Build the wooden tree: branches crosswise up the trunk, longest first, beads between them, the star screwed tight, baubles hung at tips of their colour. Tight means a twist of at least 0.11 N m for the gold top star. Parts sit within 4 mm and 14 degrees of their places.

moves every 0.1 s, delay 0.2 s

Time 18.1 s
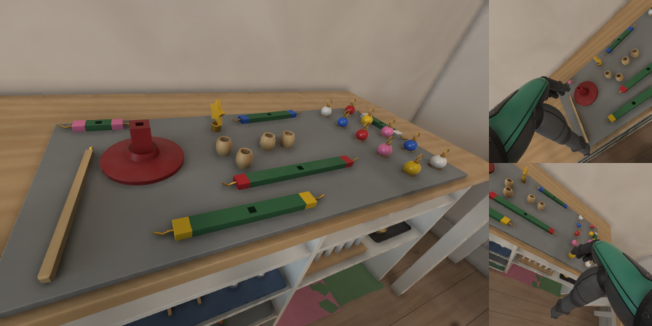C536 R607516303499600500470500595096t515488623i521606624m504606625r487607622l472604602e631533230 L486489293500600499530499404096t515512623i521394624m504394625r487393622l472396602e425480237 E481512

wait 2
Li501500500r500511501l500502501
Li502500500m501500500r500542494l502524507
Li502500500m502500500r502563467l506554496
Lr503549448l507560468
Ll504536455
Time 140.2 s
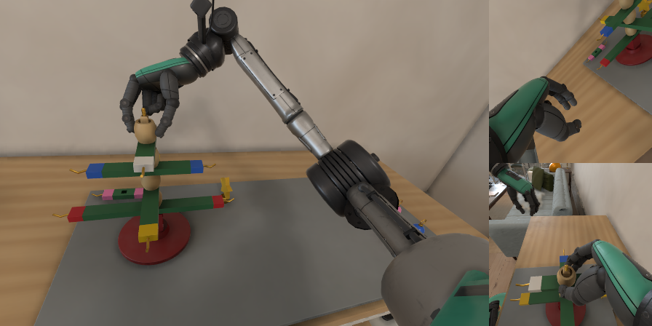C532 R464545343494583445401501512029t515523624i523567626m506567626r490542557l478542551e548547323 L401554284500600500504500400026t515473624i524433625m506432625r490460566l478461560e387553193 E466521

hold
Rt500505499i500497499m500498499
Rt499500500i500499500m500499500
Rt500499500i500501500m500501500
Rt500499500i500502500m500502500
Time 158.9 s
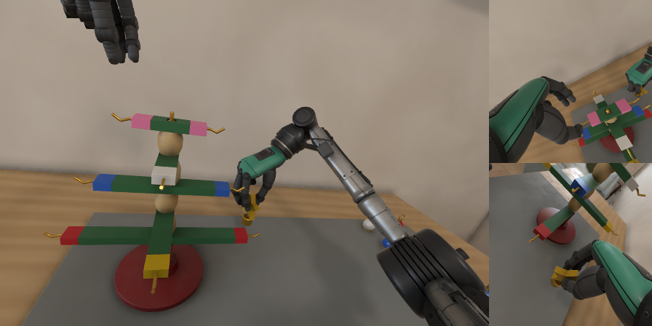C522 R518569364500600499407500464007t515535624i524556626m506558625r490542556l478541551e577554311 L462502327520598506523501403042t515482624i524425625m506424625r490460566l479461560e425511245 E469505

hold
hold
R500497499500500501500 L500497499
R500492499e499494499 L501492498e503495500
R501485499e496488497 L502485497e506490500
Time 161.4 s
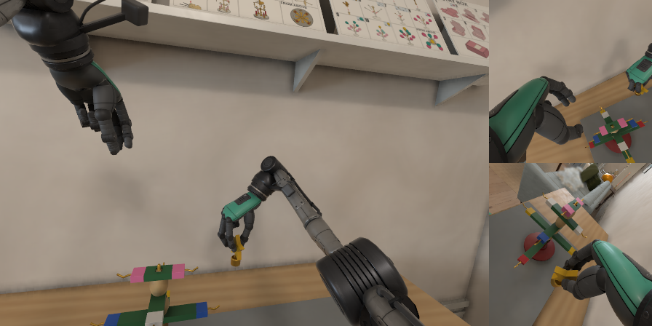C510 R501579388499600500408499461007t515535624i524556626m506558625r490542556l478541551e546557326 L446513349520598507525502403042t515482624i524425625m506424625r490460566l479461560e430523260 E469505

Re495487497 L500495501e504494500
L500500501e502501501
R500500501
R500498501500500500500
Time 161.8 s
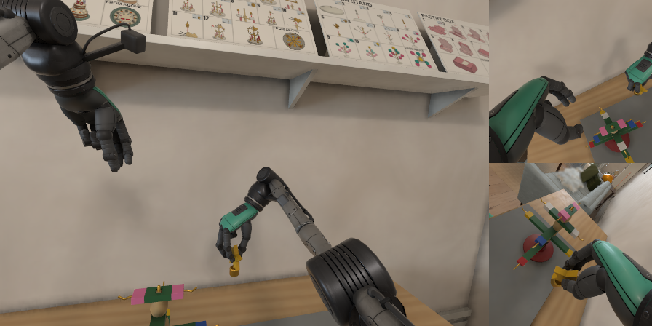C508 R499584391500600500408500461007t515535624i524556626m506558625r490542556l478541551e541554327 L444517353521598506525501403042t515482624i524425625m506424625r490460566l479461560e431525262 E469505

hold
hold
E498506
R500498500 E494528
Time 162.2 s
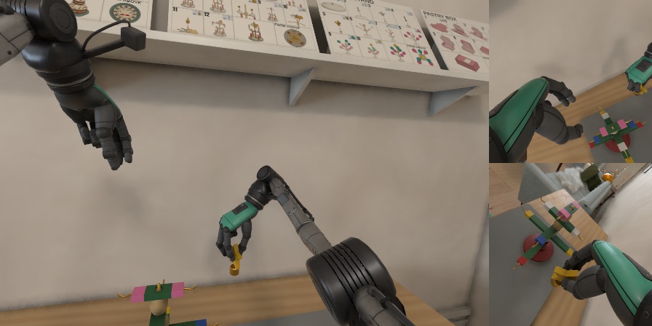C509 R499583390500600500408500461007t515535624i524556626m506558625r490542556l478541551e541554327 L444517352521598506525501403042t515482624i524425625m506424625r490460566l479461560e432525262 E469505

E487561
E480594
E476615
E475619
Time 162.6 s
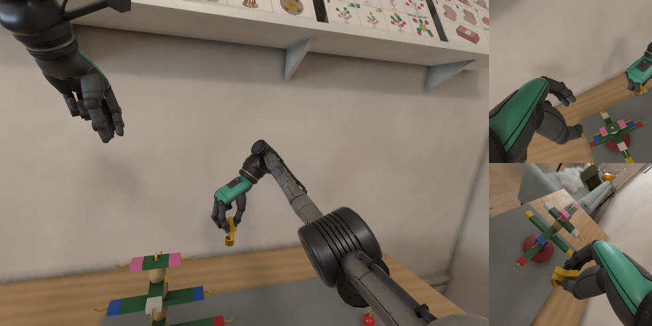C517 R494579390500600500409500458007t515535624i524556626m506558625r490542556l478541551e538550328 L440513350520598507528501404042t515482624i524425625m506424625r490460566l479461560e430521259 E467513

E479604
E485572
hold
hold
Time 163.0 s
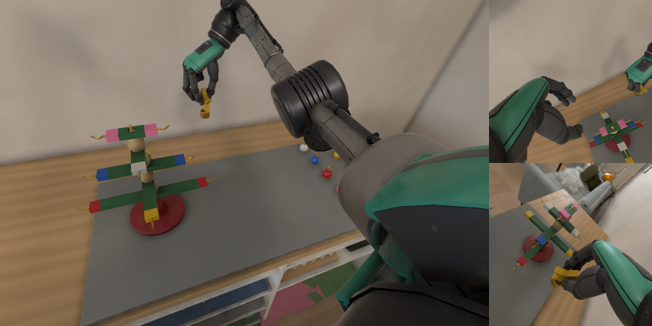C544 R476568392500600500414500449007t515535624i524556626m506558625r490542556l478541551e526539334 L427502346519598509538501408042t515482624i524425625m506424625r490460566l479461560e427510255 E461541

hold
hold
Rt503514495m500495498r500501499
hold
L500499500
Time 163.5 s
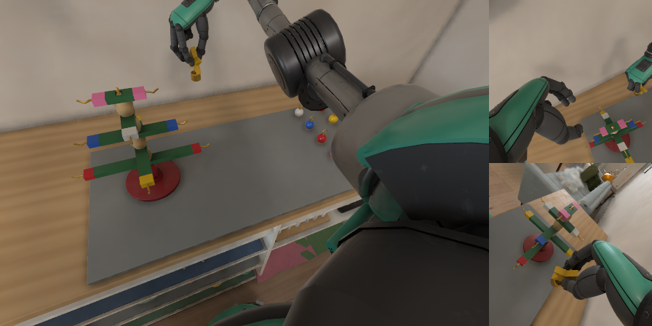C549 R473567392500600500415500447007t515535624i524556626m506558625r490542556l478541551e524537336 L424500346519598509540501408042t515482624i524425625m506424625r490460566l479461560e426508254 E460546

R500497497500503500500
R499493492500507500500
R499488485499514500500
R499483478499520500500
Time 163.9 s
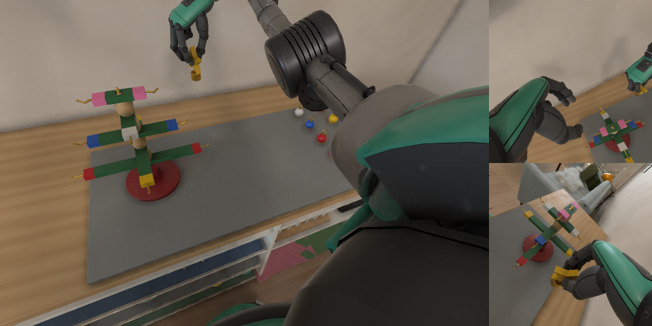C549 R473566392500600500414500448007t515535624i524556626m506558625r490543556l478541551e525539336 L424500346519598509540501408042t515482624i524425625m506424625r490460566l479461560e426508254 E460546

R499480472499525501500e530533496
R498477468499528501500e533524496
R497476467499529500500
R497476467499529500500
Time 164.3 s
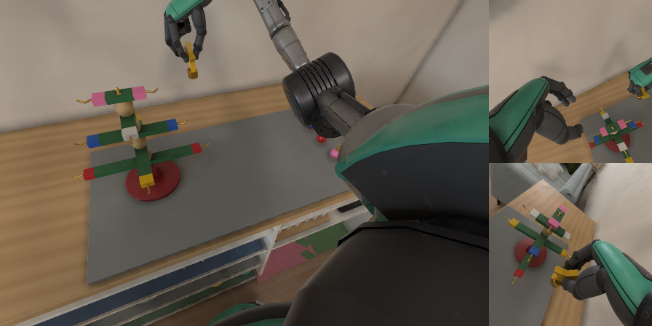C549 R472560383500600499403500474007t515535624i524556626m506558625r490543556l478541551e536553335 L424500346519598509540501408042t515482624i524425625m506424625r490460566l479461560e426508254 E460546

R496477468499529501500
R494478470499528501500
R489481473499528500500e505493503
R482486477499529500500e497488505
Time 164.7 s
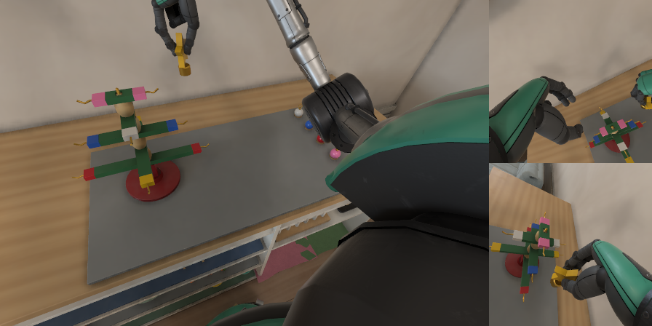C549 R471550370499600499401500517007t515535624i524556626m506558625r490543556l478541551e544559333 L424501346519598509540501408042t515482624i524425625m506424625r490460566l479461560e426508255 E460546

R474492482499529500500
R466496485498529500500
R462498488499529500500e469485502
R460499489500529501500e467481501
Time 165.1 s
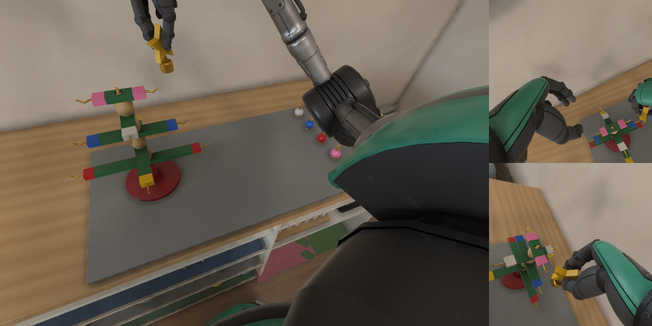C549 R463544360499600499417500556007t515535624i524556626m506558625r490543556l478541551e542556334 L424500346519598509540501408042t515482624i524425625m506424625r490460566l479461560e426508254 E460546

R463501489500528501500e468478500
R468504489499525500500e471477499
R476505493500520500500e478482498
R486506496500512500500e487492498
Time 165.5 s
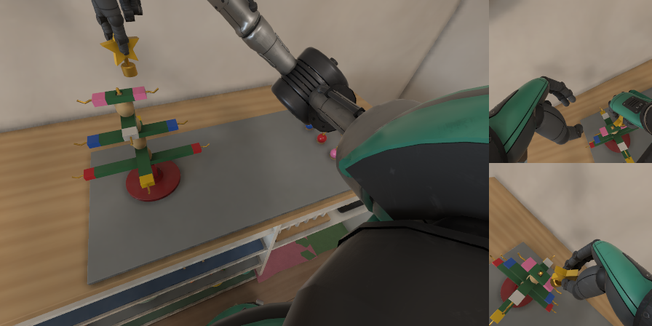C549 R447545355498600499448500586007t515535624i524556626m506558625r490543556l478541551e528548335 L424500346519598509540501408042t515482624i524425625m506424625r490460566l479461560e426508254 E460546

R493505498500505501500
R498503499
hold
hold
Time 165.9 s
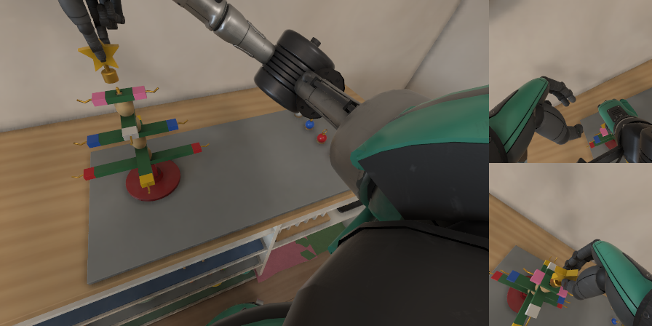C549 R440547353498600499467500594007t515535624i524556626m506558625r490543556l478541551e522544334 L424500346519598509540501408042t515482624i524425625m506424625r490460566l479461560e426508254 E460546

hold
R501501500
R502503501501500499500
R502506501
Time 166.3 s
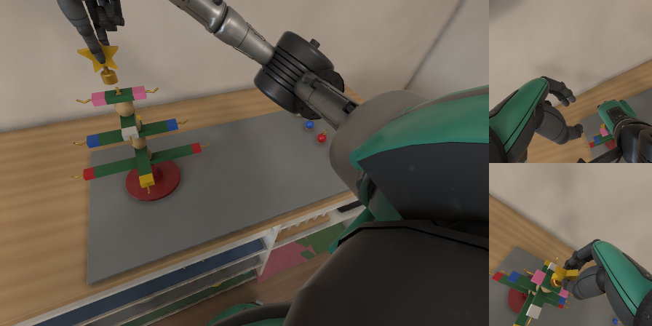C549 R440547353497600499467500594007t515535624i524556626m506558625r490543556l478541551e522544334 L424500346519598509540501408042t515482624i524425625m506424625r490460566l479461560e426508254 E460546

R502508501501500499500
R501509500
R501509500
R500507500
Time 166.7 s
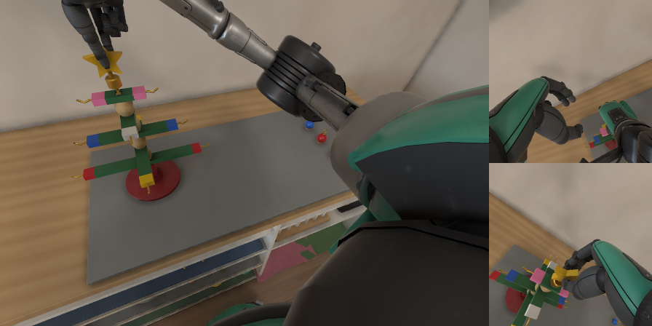C549 R441551354499600500467499594007t515535624i524556626m506558625r490543556l478541551e523545334 L424500346519598509540501408042t515482624i524425625m506424625r490460566l479461560e426508254 E460546

R500504500
R500502499
hold
hold
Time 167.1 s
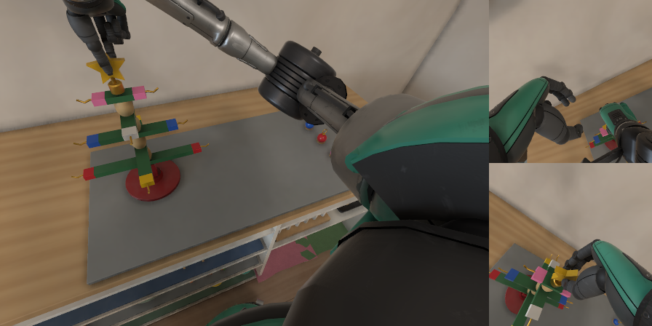C549 R441553354499600500467499594007t515535624i524556626m506558625r490543556l478541551e523547334 L424500346519598509540501408042t515482624i524425625m506424625r490460566l479461560e426508254 E460546

hold
R500498500500500499500t501510497i499494498m500496499
R500496500499500498500t500503499i500498499m500499499
Rt500499500i500501500m500501500
Rt500499500m500501500
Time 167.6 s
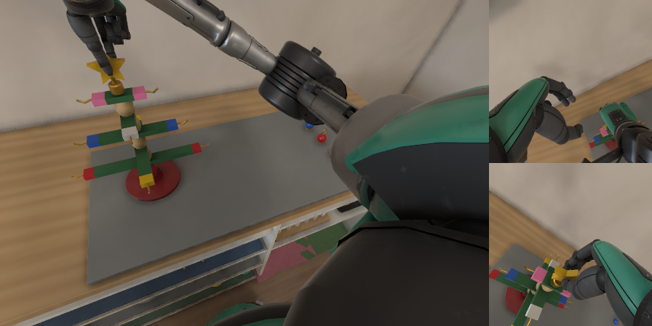C549 R441553354499600500467499594008t515535624i524556626m506558625r490543556l478541551e523547334 L424500346519598509540501408042t515482624i524425625m506424625r490460566l479461560e426508254 E460546

Rt500499500i499502500m500502500
Rt500498500i500502500m500502500
Rt500495500i500507500m500505500r500499501l500499501
Rt500494500i500509500m500506500r500499502l500499504
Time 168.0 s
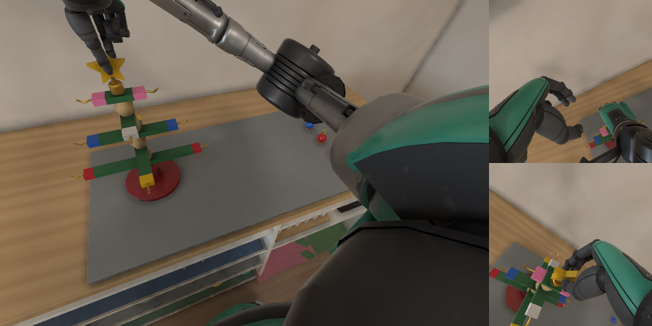C549 R441553354501600499467501594011t514533624i524558626m506560625r490543556l478541551e523546334 L424500346519598509540501408042t515482624i524425625m506424625r490460566l479461560e426508254 E460546

Rr500498506l500499503
Ri500503500r500499504l501499506
hold
R498499500t501498500i500501500m500502500r500498503l501499504
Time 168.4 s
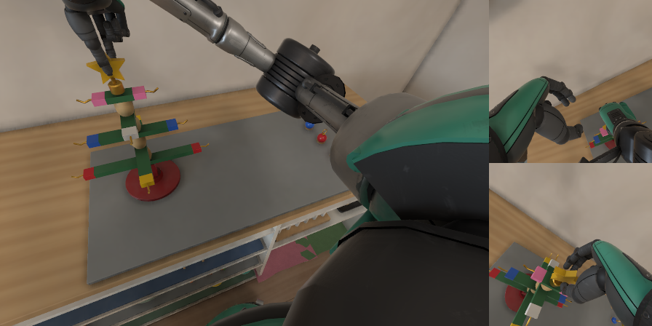C549 R441552354501600499467501594024t514527624i524567626m506566625r490541559l478540554e523546334 L424500346519598509540501408042t515482624i524425625m506424625r490460566l479461560e426508254 E460546

R490499500500497500500t501495500i500504500m500505500r500498503
R482500500500493500500t500498500i500502500m500502500r500499503
R478500506500492500500t500494500i500506500m500506500
R478500515500492500500t500498500i500502500m500502500r500501501
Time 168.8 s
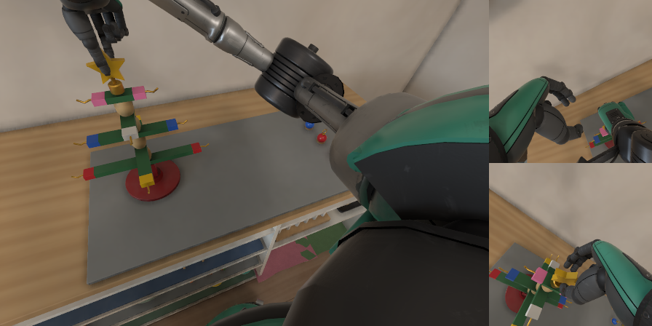C549 R439552354501600499465501594029t515525624i524569626m506569625r490539563l479539559e521546334 L424500346519598509540501408042t515482624i524425625m506424625r490460566l479461560e426508254 E460546

R484500522500492501500t500493500i500507500m500507500r500501501
R492500527500491501500t500499500i500502500m500501500
R502499527501491501500t500496500i500506500m500506500
R510499523501492501500t500500499i500502500m500502500
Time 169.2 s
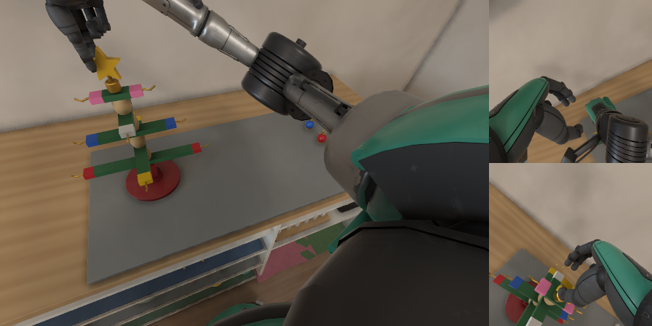C549 R430552359501600499454501589042t515517625i524574626m506574625r490540565l479539560e517544332 L424500346519598509540501408042t515482624i524425625m506424625r490460566l479461560e426508255 E460546

R517500514500492501500t500494500i500507500m500507500
R521500504500492501500t499488500i500510500m500510500e524504507
R521500493500492500500t498487500
R518499484500491500500t498489499
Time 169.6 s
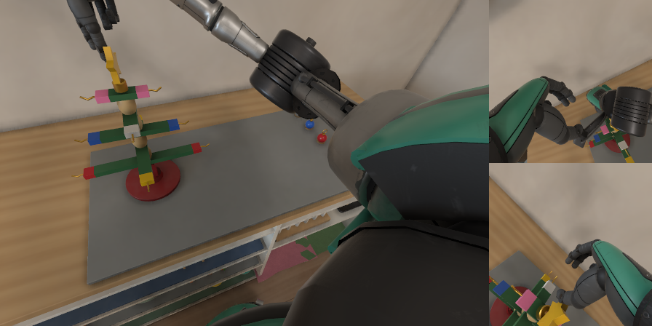C549 R434552368500600499443501582051t516514624i524580626m506579626r490540566l479539560e521544334 L424500346519598509540501408042t515482624i524425625m506424625r490460566l479461560e426508254 E460546

R511499477500491500500
R503499473500492500500t499496500
R492500473499492500500t500498500
R484500477499492500500t501500500
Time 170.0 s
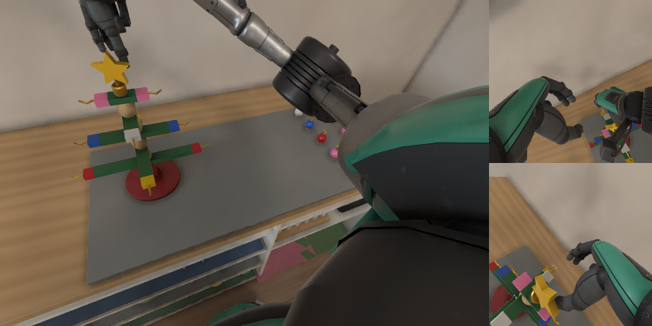C549 R440552363500600500433500574070t514503624i524588626m506588626r490540566l479539560e530546335 L424500346519598509540501408042t515482624i524425625m506424625r490460566l479461560e426508254 E460546

R477499484500491500500t501502500
R474499492500491500500t502503500
R474500502500492500500t502504500
R477500510500492500500t502504501
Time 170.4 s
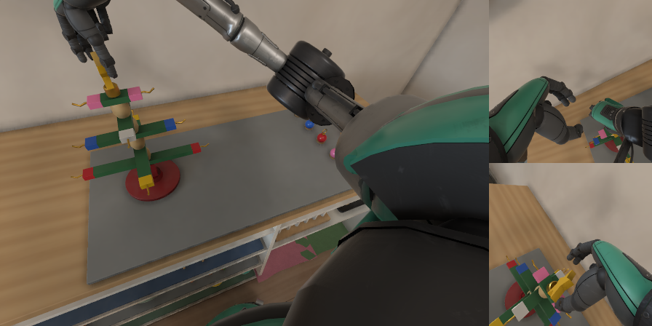C549 R435552354500600499424500565072t513501624i524588626m506588626r490540566l479539560e526547335 L424500346519598509540501408042t515482624i524425625m506424625r490460566l479461560e426508254 E460546

R484499517500492501500t502504501
R492500521500492501500t502504501
R503500522500492501500t500505500
R512500520501492500500
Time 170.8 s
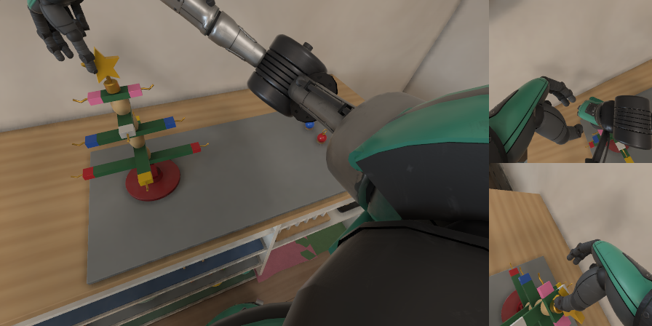C549 R425552357501600499417501555071t516502624i524588626m506588626r490540566l479539560e519545333 L424500346519598509540501408042t515482624i524425625m506424625r490460566l479461560e426508255 E460546

R519500513501492500500t498503500
R523500505500491501500t497501500
R524500495500491500500
R522500486500492500500t497497499e523505504
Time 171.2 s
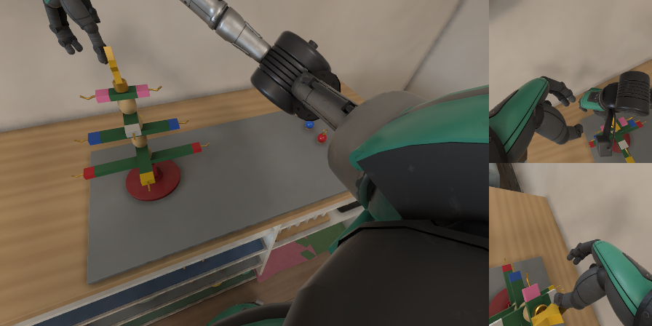C549 R429552365500600500410501545065t518508625i524588626m506588626r490540566l479539560e521544334 L424500346519598509540501408042t515482624i524425625m506424625r490460566l479461560e426508254 E460546

R515499478500492500500t498497499
R507500473499491500500t500496500
R497500472499491500500t501496500
R488499474500492500500t502497500
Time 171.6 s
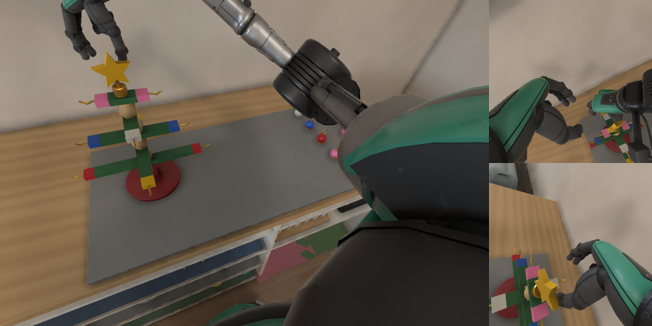C549 R437553360500600500406500533065t513509624i524588626m506588626r490540566l479539560e530547335 L424500346519598509540501408042t515482624i524425625m506424625r490460566l479461560e426508254 E460546

R480499480500492499500t503497500
R476499487500492499500t502499500
R475500497500492500500
R477500507500492501500t501504501
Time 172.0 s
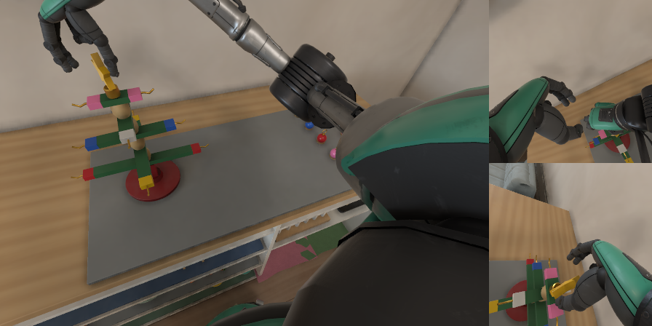C549 R433553350500600500402500521070t514503624i524588626m506588626r490540566l479539560e527548335 L424500346519598509540501408042t515482624i524425625m506424625r490460566l479461560e426508254 E460546

R483500515500492501500
R490500520500492500500t500505501
R501500522500491500500
R510500520500491501500t497503500
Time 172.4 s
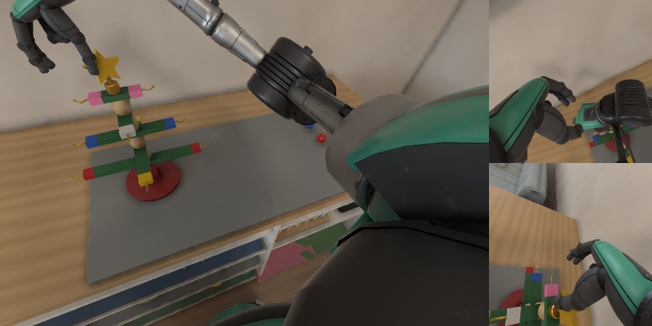C549 R424553351500600499400500508070t517503625i524588626m506588626r490540566l479539560e518545333 L424500346519598509540501408042t515482624i524425625m506424625r490460566l479461560e426508255 E460546

R518500515500492501500t497501499
R523500508500492500500t498499499
R525500498501492500500t499497499
R525499489500492500500t499500500i500499500m500497500
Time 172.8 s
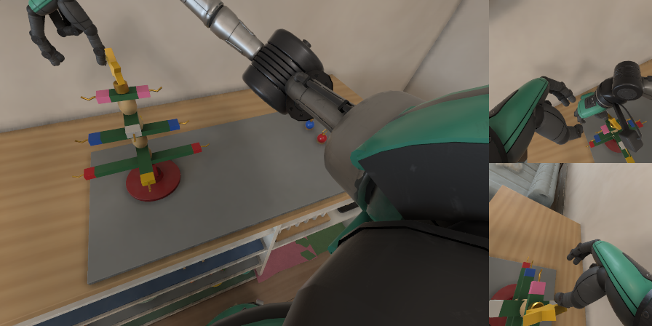C549 R427553359500600499400500496064t516509625i524588626m506588626r490540566l479539560e518543333 L424500346519598509540501408042t515482624i524425625m506424625r490460566l479461560e426508254 E460546

R522499481500491500500t500501500i500497500m500496500
R516499476500491500500t500504500i500494499m500495499
R507500473499492499500t501505500i500497500m500495500
R500500476499493499500i500495500m500495500
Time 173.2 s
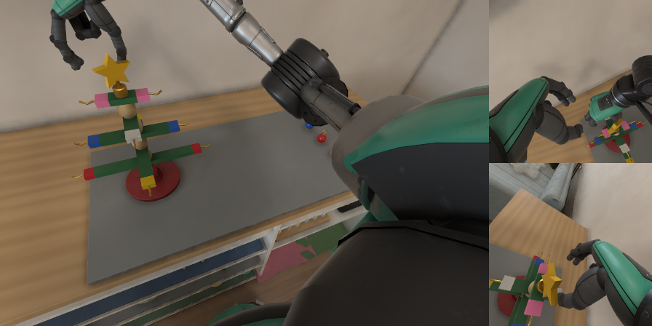C549 R437553356500600500401500483062t514510624i524587626m506586626r490540566l479539560e526547334 L424500346519598509540501408042t515482624i524425625m506424625r490460566l479461560e426508254 E460546

R501499492500495500500t502499500i500495500m500495500
R506499510500498500500t502498500i500493500m500493500
R506501518i500490500m500493500
R502504516i500495500
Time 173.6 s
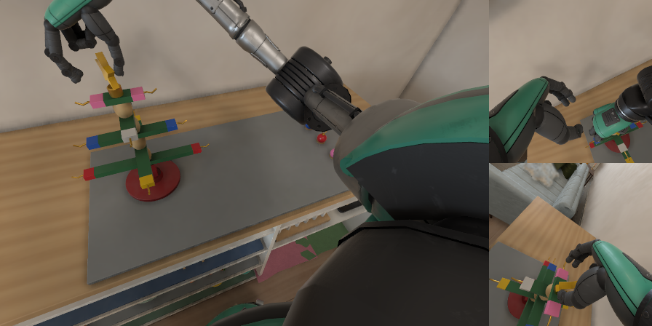C549 R439553348500600500404500473052t514513624i524580626m506579625r490540566l479539560e527549335 L424500346519598509540501408042t515482624i524425625m506424625r490460566l479461560e426508255 E460546

R500503508i500494500m500495500
R499501502t500505500i499498500m500499500
Rt500503500i500497500m500498500
Rt500508500i500499500
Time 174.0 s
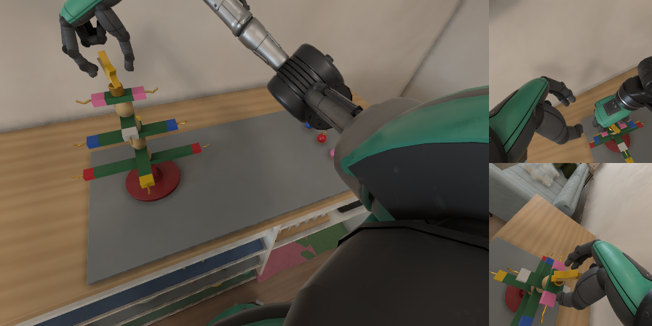C549 R440554353500600499404500473046t515511624i524572626m506572625r490540566l479539560e527549334 L424500346519598509540501408042t515482624i524425625m506424625r490460566l479461560e426508254 E460546

hold
Rt500506500m500499500
Rt500505500
Rt500505500i500496500m500496500
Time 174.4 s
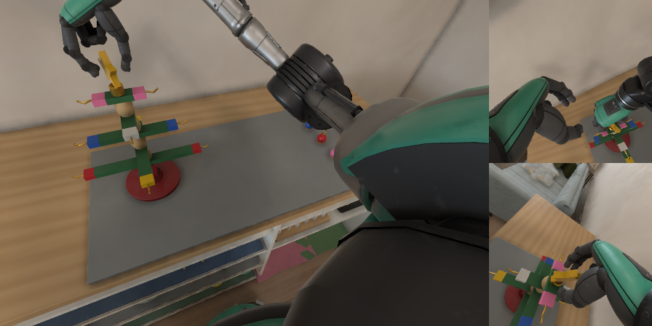C549 R440554354500600499404500473036t515518624i524569626m506570625r490540566l479539560e527549335 L424500346519598509540501408042t515482624i524425625m506424625r490460566l479461560e426508255 E460546

R500500499t500505500i500494500m500495500
R500500499500501500500t500504500i500494500m500495500
R500501499t500504500i500494500m500495500
R500501499500501500500t500504500i500494500m500495500
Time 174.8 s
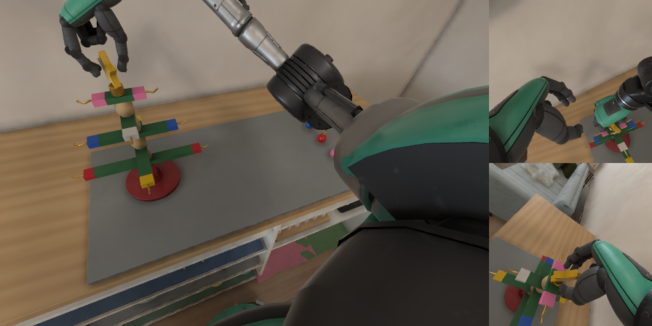C549 R440554354500600499404500473027t515524624i524566626m506566625r490540566l479539560e527549335 L424500346519598509540501408042t515482624i524425625m506424625r490460566l479461560e426508254 E460546

Rt500504500i500494500m500495500
R500499500500501500500t500505500i500494500m500495500
Rt499500500i500494500m500500499
R500499500500501500500t500502499m500498499
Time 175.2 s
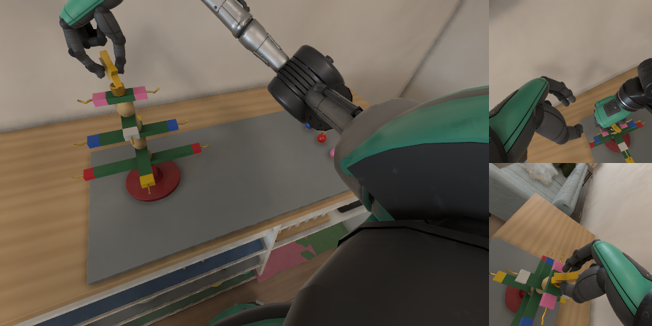C549 R440555353500600499403500474016t515529624i524558626m506561626r490540566l479539560e528549335 L424500346519598509540501408042t515482624i524425625m506424625r490460566l479461560e426508254 E460546

Rt500510498i499496498m500494498r500500499l500500499
R500500500500501500500t501517495i498494497m499491497r500500497l500500497
Rt502520493i498493496m499490495l501500497
R501499499500507500500i498492496m499490495r500500497
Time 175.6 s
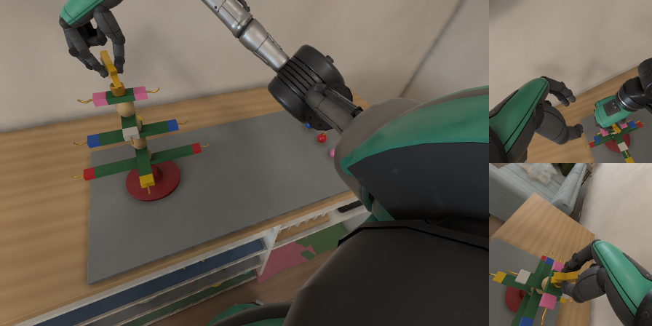C549 R440554353500600499403500475011t515530624i524553626m507559625r490540565l479539559e528549335 L424500346519598509540501408042t515482624i524425625m506424625r490460566l479461560e426508254 E460546

R501499500500524500500t501518494i498490496m500489496r500500497l501501497e514501503
R501499500500538500500
R501499499500544500500i497490496r500500497l500500498
R500499499500542500500t501519494i497491496m499490495r500501497l500500498
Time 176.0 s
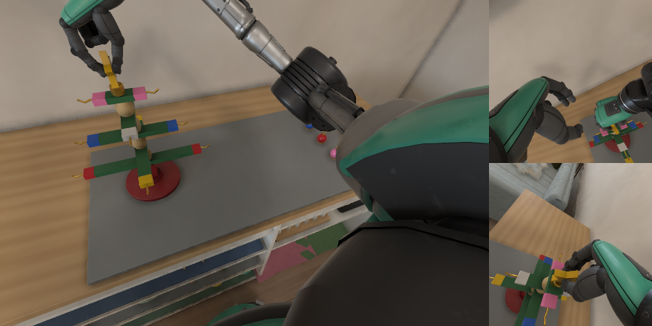C549 R440555353501600499400500491008t516533624i524553625m506558625r491540561l479539556e531549335 L424500346519598509540501408042t515482624i524425625m506424625r490460566l479461560e426508254 E460546

R500499500500531500500
R499499500500520500500
R500499499500516500500r499501499l500501499
R500499499500515500500
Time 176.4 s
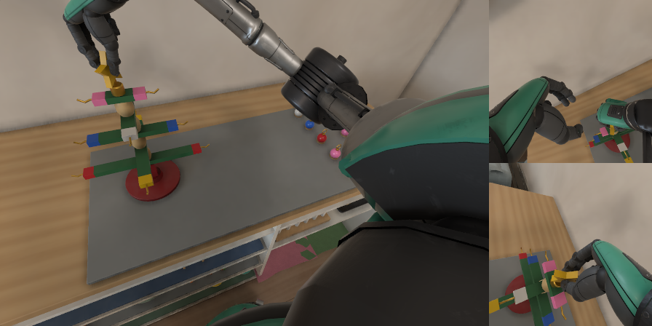C549 R440554354500600500412500547008t515532624i524553625m507557625r491540558l479540553e534550336 L424500346519598509540501408042t515482624i524425625m506424625r490460566l479461560e426508255 E460546

R500499499500515500500
R500499500500515499500r500501499l500501499
R500499500500515499500
R500499499500515500500
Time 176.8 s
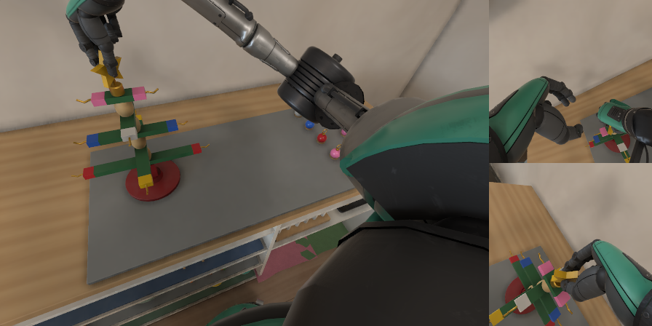C549 R440554354500600500425500566008t515532624i524553625m507557625r490541557l479541552e532549335 L424500346519598509540501408042t515482624i524425625m506424625r490460566l479461560e426508254 E460546

R500499499500515500500
R501499499500515500500
R501499500500515500500
R500499500500514500500
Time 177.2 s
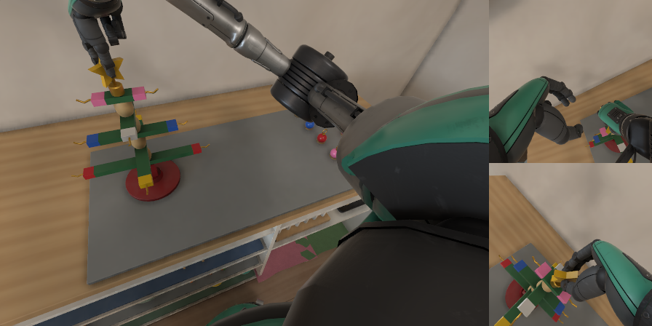C549 R440554354500600500441500581008t515532624i524553625m507557625r490542556l478542551e528549335 L424500346519598509540501408042t515482624i524425625m506424625r490460566l479461560e426508254 E460546

R500499499500511499500i498492497r500501499
R500499499500508499500
R500499499500507500500
R500499499500507500500
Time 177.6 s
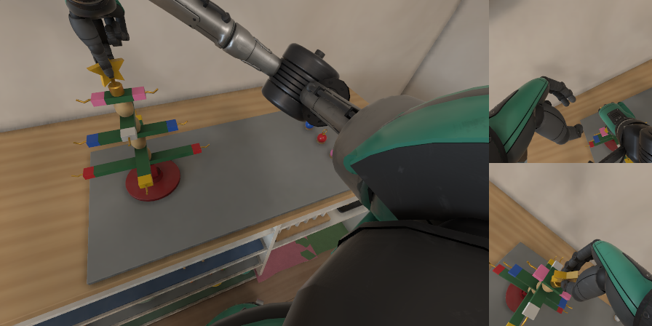C549 R440554354500600499459500591008t515532624i524553625m507558625r490542556l478542551e525548334 L424500346519598509540501408042t515482624i524425625m506424625r490460566l479461560e426508254 E460546

R500499500500506500500
R500500500500508500500m498488495
R500500499500513500500e494491500
R500500499500516499500e494484501
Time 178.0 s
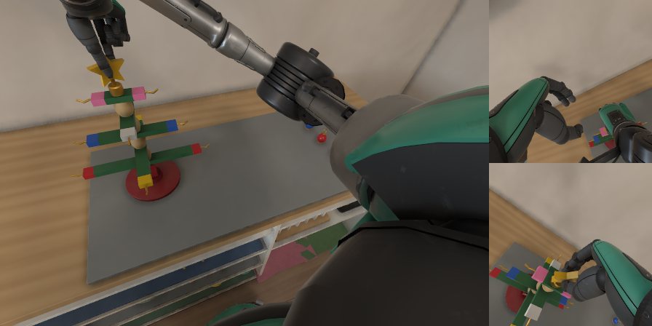C549 R440554354500600500468500595008t514532624i524552625m507558625r490543556l478542551e523547334 L424500346519598509540501408042t515482624i524425625m506424625r490460566l479461560e426508254 E460546

R501500499500514499500
R500500499500509500500e496491500
R500500500500507500500
R501500500500507500500t506519493i499494497m500487493e497493500
